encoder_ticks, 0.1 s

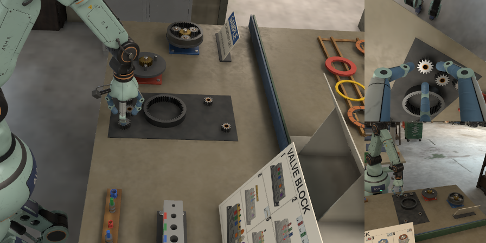R joints -19 16 125 -5 32 -57, 349 121 913, 0 -1 -100, 17 99 -1, 52, tips 0 -34 146, 30 17 147, -30 17 147. Torso joints 269. Base. Camera 265 -963 1893, 18 71 -68, 98 -19 7
1837,2231,3469,1986,2407,1394,52,0,-34,146,30,17,147,-30,17,147,269,0,0,2048

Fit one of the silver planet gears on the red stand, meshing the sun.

1838,2265,3478,1979,2364,1425,52,0,-34,146,30,17,147,-30,17,147,269,0,0,2048
